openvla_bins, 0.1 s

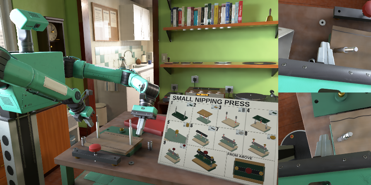R -245 161 1132, 30 69 66, 88 7 -47, 0. L 1 180 1006, -25 91 -33, -88 -7 46, 0. Base. Camera 483, -3 -98 -21

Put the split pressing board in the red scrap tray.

129 133 128 128 128 128 0 127 133 129 128 128 128 0 128 128 128
